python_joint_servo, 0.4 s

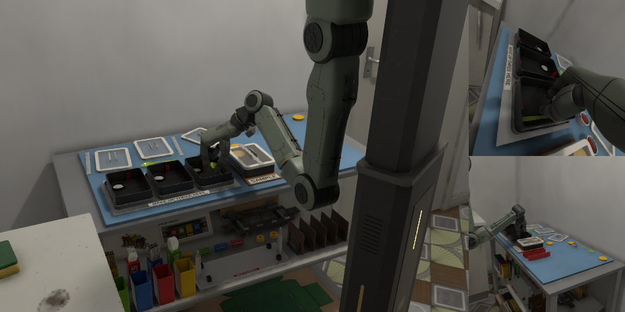R joints 24 -4 124 33 -93 -45, 486 -43 874, 6 4 -100, 85 52 8, 0, tips 20 45 149, 22 68 150, 8 53 90, -13 48 80. Torso joints 648. Base. Camera -414 986 1599, 55 -70 -45, -78 -62 1
arm.servo_j([0.420, -0.065, 2.165, 0.576, -1.627, -0.794])
arm.gripper.move(0.000)
arm.move_thumb(0.020, 0.045, 0.149)
arm.move_index(0.022, 0.068, 0.150)
arm.move_middle(0.008, 0.053, 0.090)
arm.move_ring(-0.013, 0.048, 0.080)
torso.move(0.648)
base.move(0.000, 0.000, 0.000)

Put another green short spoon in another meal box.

arm.servo_j([0.426, 0.024, 2.072, 0.586, -1.619, -0.801])
arm.move_index(0.021, 0.068, 0.150)
arm.move_ring(-0.014, 0.048, 0.080)
